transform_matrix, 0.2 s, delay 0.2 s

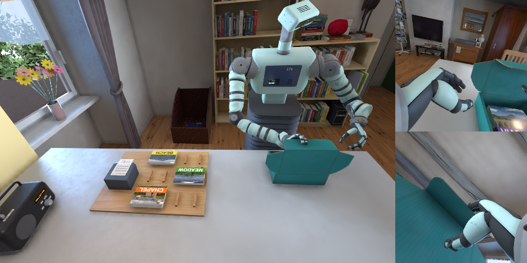R 556 39 937, 100 8 -5, 4 1 100, 65, tips 13 3 105, 18 81 105, 3 81 105. L 465 248 910, 37 -74 -56, -90 -45 0, 28, tips 13 -19 104, 18 -60 105, 4 -60 105. Base. Camera 1234 -242 1494, -80 -20 -57, -18 98 -8
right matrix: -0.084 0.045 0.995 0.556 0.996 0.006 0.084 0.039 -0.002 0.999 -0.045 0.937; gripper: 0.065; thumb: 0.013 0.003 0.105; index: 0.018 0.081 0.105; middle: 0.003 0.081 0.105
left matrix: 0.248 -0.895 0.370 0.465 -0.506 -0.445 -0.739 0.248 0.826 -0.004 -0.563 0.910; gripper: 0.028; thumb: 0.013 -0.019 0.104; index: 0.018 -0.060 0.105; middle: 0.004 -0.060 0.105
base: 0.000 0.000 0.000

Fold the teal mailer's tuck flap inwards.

right matrix: -0.082 0.131 0.988 0.497 0.997 0.002 0.083 0.032 0.009 0.991 -0.130 0.973; gripper: 0.050; thumb: 0.013 0.017 0.104; index: 0.018 0.075 0.106; middle: 0.003 0.080 0.105
left matrix: 0.248 -0.895 0.370 0.465 -0.506 -0.446 -0.738 0.248 0.826 -0.004 -0.564 0.910
